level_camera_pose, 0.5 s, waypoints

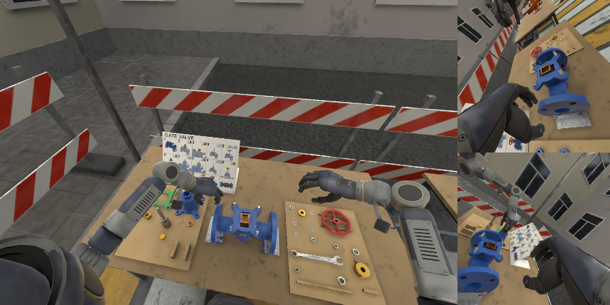R 270 516 321, -39 89 24, -75 -46 47, 40, tips 15 19 125, 21 74 126, 4 75 125, -12 75 122, -27 77 109. L -81 638 362, 2 100 3, -99 2 -17, 44, tips 15 -17 124, 23 -76 125, 6 -77 125, -10 -40 66, -21 -39 60. Base. Camera 1564, 0 70 71, 100 0 0
R568629330461589524425454547040t500500500i500500500m500500500r500500500l500500500 L480659340502600503401502483044t500500500i500500500m500500500r500500500l500500500 B500500500

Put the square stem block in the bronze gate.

R568629330462589524425455547040 L433670352500600502415501447044l500500501
